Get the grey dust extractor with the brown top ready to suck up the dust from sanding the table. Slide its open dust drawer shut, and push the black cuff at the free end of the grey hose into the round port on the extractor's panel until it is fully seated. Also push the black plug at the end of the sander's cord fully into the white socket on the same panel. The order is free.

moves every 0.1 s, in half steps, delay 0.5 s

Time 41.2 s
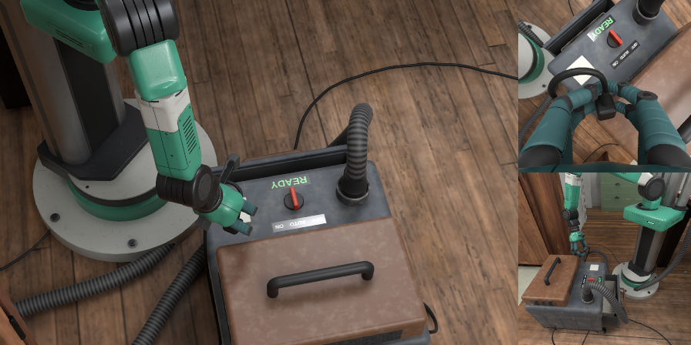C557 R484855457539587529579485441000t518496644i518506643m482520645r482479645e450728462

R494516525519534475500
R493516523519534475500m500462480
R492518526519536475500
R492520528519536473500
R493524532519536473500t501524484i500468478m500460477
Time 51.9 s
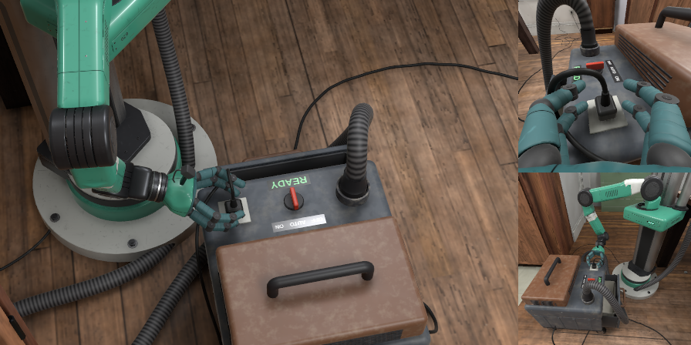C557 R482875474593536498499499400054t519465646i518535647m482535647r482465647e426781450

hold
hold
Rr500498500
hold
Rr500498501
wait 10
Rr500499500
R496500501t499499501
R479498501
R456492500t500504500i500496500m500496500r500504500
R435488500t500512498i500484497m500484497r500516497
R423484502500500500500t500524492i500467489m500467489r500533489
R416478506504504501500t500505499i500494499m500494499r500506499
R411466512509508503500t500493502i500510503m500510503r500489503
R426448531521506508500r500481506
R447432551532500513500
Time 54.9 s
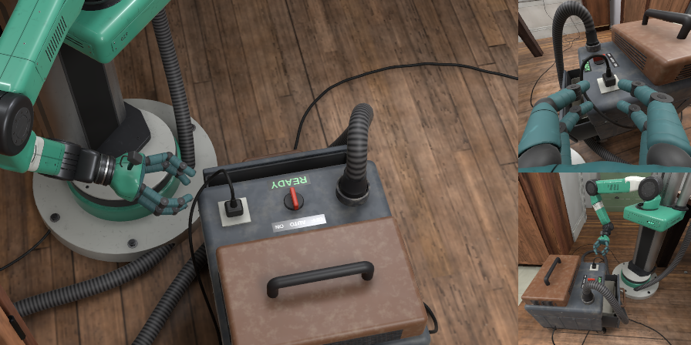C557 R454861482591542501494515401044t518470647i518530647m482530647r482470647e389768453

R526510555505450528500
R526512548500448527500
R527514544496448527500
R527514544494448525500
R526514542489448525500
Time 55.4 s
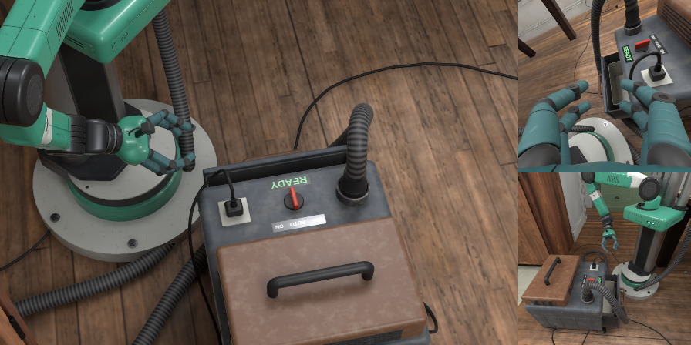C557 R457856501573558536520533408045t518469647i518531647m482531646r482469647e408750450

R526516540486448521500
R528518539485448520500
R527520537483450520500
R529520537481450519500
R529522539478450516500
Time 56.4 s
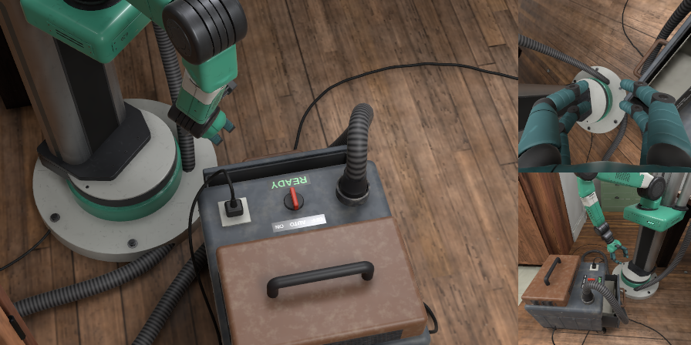C557 R469867524492586551577538448045t518469647i518531647m482531646r482469647e483739478

R536540541468454500500
R538544540469458495500
R538546540468460492500
R545552546466456486500
R548560552468458481500
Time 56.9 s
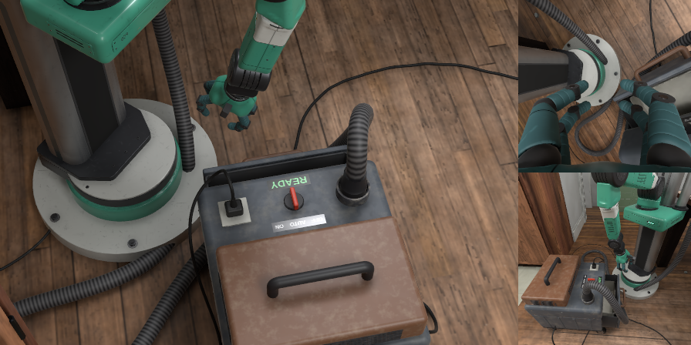C557 R476874532471593522590534473045t518469647i518531647m482531646r482469647e507742513

R553570554472460473500
R549580547476468472500
R540588539482476472500
R529590524488484477500
R518590511491490480500
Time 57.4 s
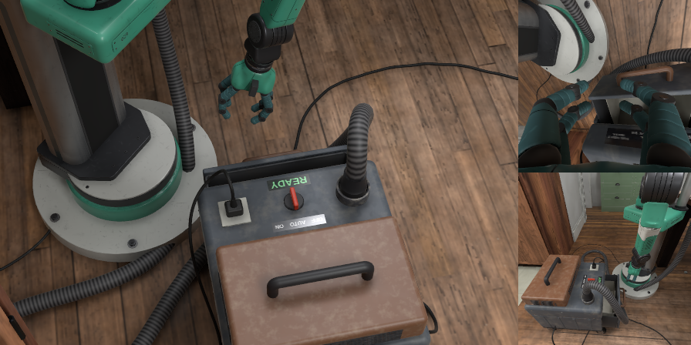C557 R488890543481596481598520504045t518469647i518531647m482531646r482469647e515753554

R510584499496496487500
R503578495
R502566493
R500558494
R501538496
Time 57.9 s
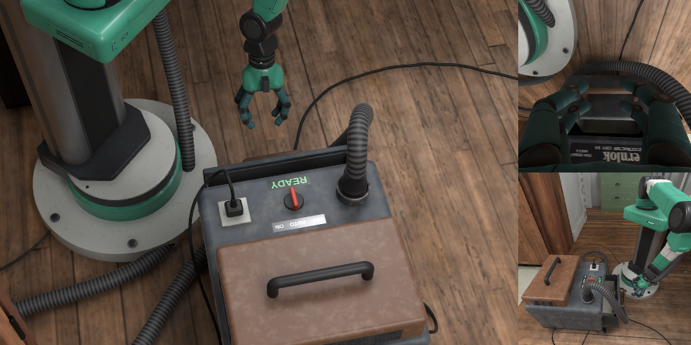C557 R497912550505594466598501520045t518469647i518531647m482531646r482469647e511777576

R501518497
hold
R500500500
hold
hold
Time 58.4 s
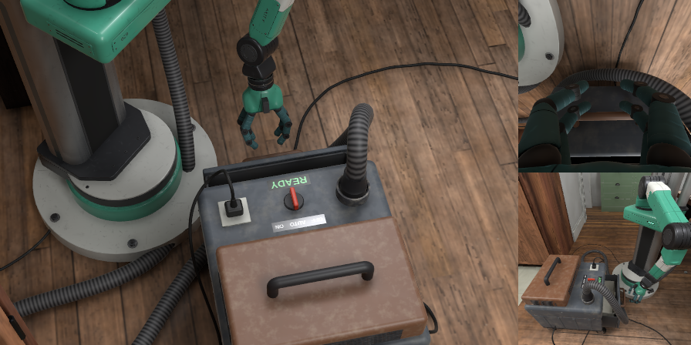C557 R497926549507594466598500520045t518469647i518531647m482531646r482469647e508793575

hold
R505500482
R508500461
R510500446
R512500441
R513500437
R513500437
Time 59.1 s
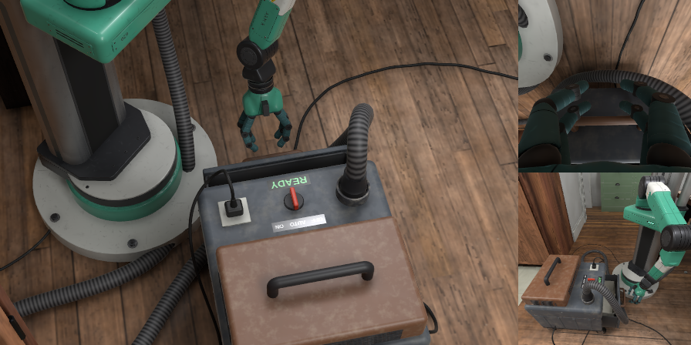C557 R498927547507594466598500520045t518469647i518531647m482531646r482469647e508794573

R512500441
R512500448
R510498455
R508498460
R505500469
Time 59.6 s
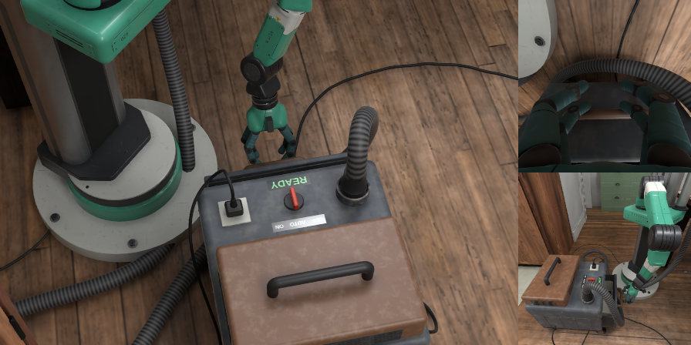C557 R500927534506594467598500520045t518469647i518531647m482531646r482469647e512794555

R503500478
R502500487
R503500491
R502500493
R502500493
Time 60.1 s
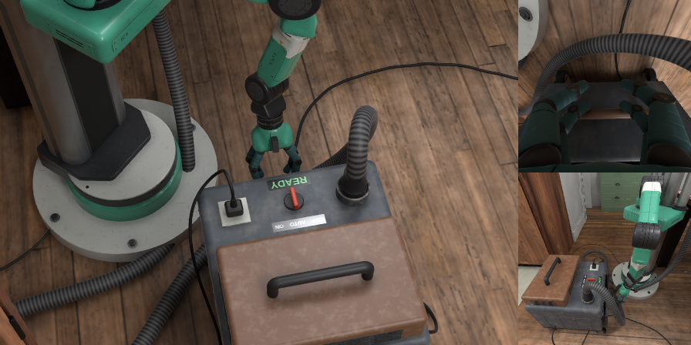C557 R503926522507594467598500520045t518469647i518531647m482531646r482469647e512793541

hold
hold
hold
R495496523t500498500i500502500m500502500r500498500
R491490543t500488500i500512500m500512500r500488500
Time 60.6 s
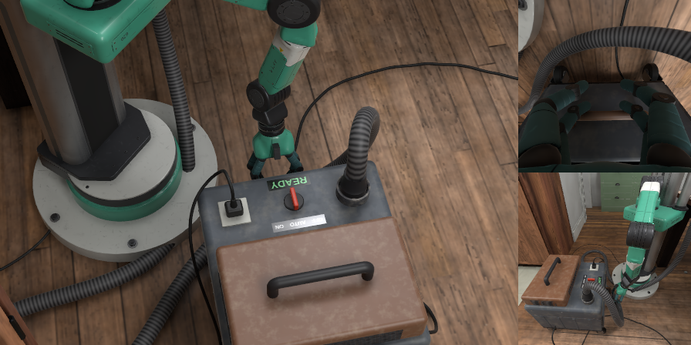C557 R503926519507594466598500520045t518469647i518531647m482531646r482469647e512793538

R488474554r500488500
R489458550
R492436540
R495420529
R497410518
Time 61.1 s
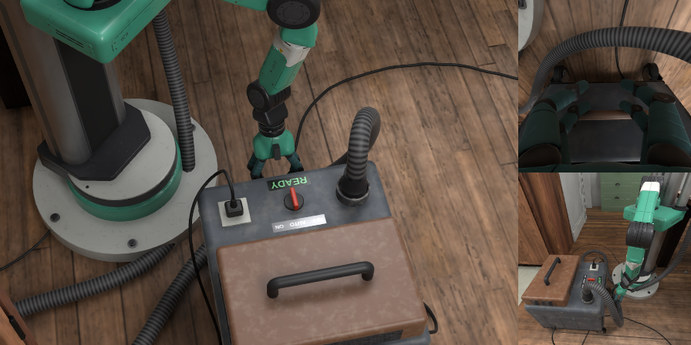C557 R503926521507594467598500520047t518468647i518531647m482532646r482469647e512792543

R497408511
R498410507
R498414507
R498422507
R498428507
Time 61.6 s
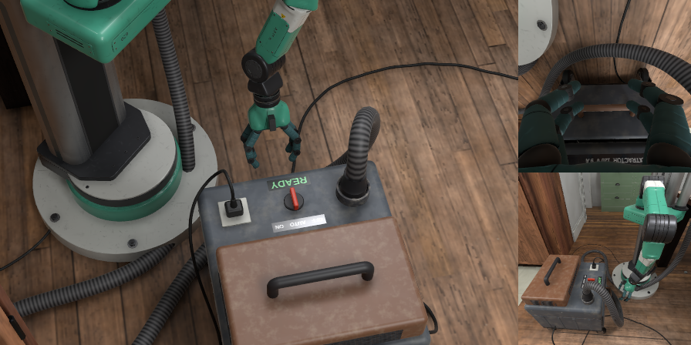C557 R501908532507594466598500520068t518458647i518542647m482543646r482458647e515776554

R499434504
R499444504
R499466503
hold
hold
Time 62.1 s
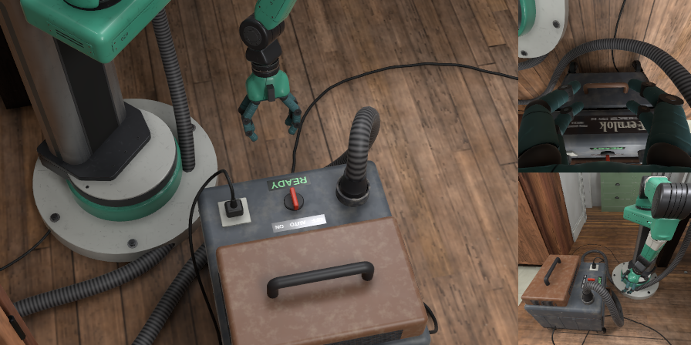C557 R500889534507594467598500520068t518458647i518542647m482543646r482458647e515755557

R500500500
hold
hold
hold
hold
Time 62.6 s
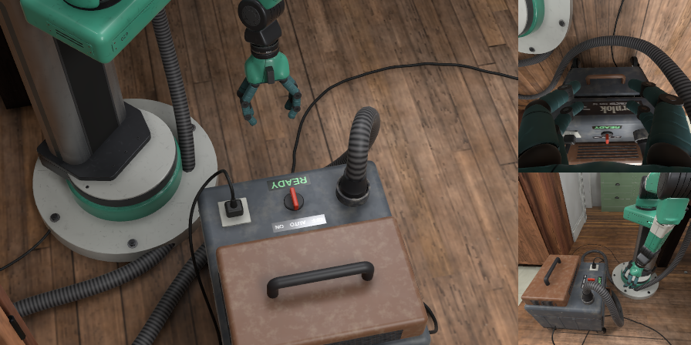C557 R500879534507594466598500520068t518458647i518542647m482543646r482458647e513746557

hold
hold
hold
hold
hold
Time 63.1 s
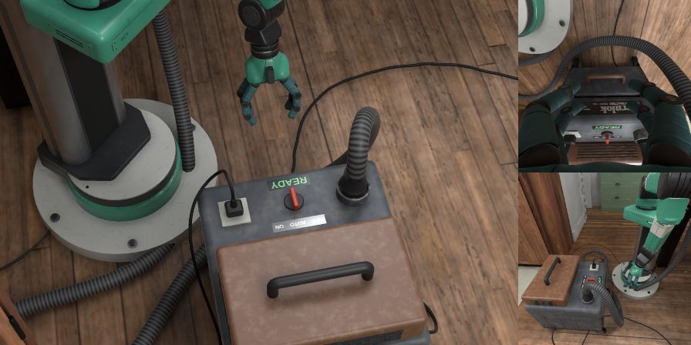C557 R500879534507594466598500520068t518458647i518542647m482543646r482458647e513746557

hold
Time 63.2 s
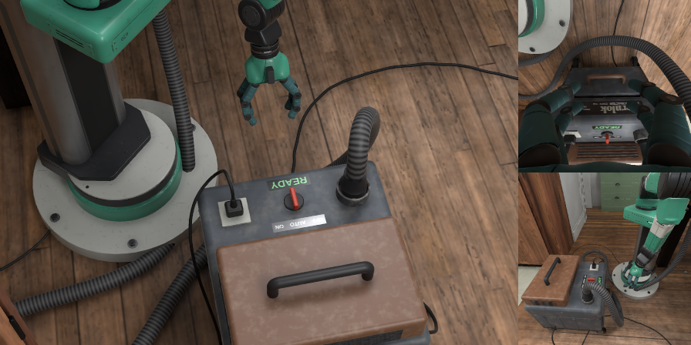C557 R500879534507594466598500520068t518458647i518542647m482543646r482458647e513746557

hold
hold
hold
hold
hold
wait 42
done
